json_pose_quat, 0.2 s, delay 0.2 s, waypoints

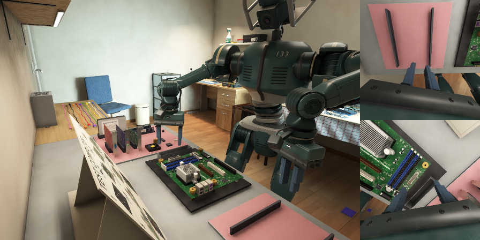R 459 -211 110, 2 1 -100, 58 -81 0, 70. L 476 229 131, -1 0 -100, -52 -85 0, 24. Base. Camera 1000 319 443, -71 -63 -31, -66 75 1
{"right": {"position": [0.459, -0.211, 0.110], "rotation": [0.000, -0.952, -0.307, -0.008], "gripper": 0.070}, "left": {"position": [0.476, 0.229, 0.131], "rotation": [0.001, -0.962, 0.271, 0.004], "gripper": 0.024}, "base": [0.000, 0.000, 0.000]}

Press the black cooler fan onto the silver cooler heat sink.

{"right": {"position": [0.419, -0.298, 0.079], "rotation": [0.002, -0.999, -0.041, -0.001]}, "left": {"position": [0.476, 0.228, 0.132]}, "base": [-0.001, 0.000, 0.000]}
